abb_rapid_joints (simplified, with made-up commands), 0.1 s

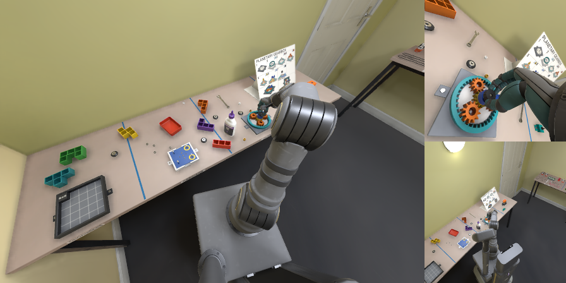R joints 32 16 -5 105 38 32 -59, 477 -229 68, -1 0 -100, 99 -10 -1, 19, tips 11 23 104, 21 54 105, 5 54 105. Torso joints 344. Base. Camera 10 142 587, 55 -13 -82, -23 -97 0
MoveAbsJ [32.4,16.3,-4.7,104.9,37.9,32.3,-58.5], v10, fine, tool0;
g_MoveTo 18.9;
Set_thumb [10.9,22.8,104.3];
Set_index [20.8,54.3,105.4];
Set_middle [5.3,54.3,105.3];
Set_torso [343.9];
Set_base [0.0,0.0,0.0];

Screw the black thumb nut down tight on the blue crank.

MoveAbsJ [8.9,13.3,-22.8,110.3,10.0,20.7,-5.9], v1000, fine, tool0;
g_MoveTo 4.0;
Set_thumb [15.7,38.1,99.4];
Set_index [19.4,45.7,102.6];
Set_middle [5.0,47.2,102.6];
Set_base [-0.1,0.0,0.0];
